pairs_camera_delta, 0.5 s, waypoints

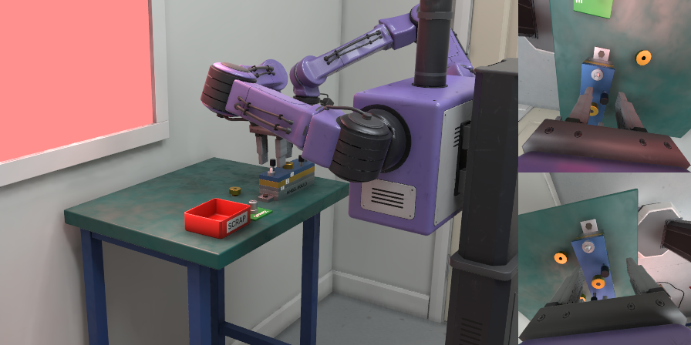R 111 -44 1723, -6 98 21, 83 17 -53, 76. L 33 -31 1678, 5 93 36, -83 -16 54, 42. Base. Camera 538, 1 -96 -29

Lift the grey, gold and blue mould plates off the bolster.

R: position x=-24 y=+8 z=-11 rotation rx=+2.8 ry=+0.6 rz=-1.9 | L: position x=-35 y=-18 z=-59 rotation rx=-2.6 ry=-0.6 rz=+2.0 | base forward=+0 left=+0 turn_left=+0.0
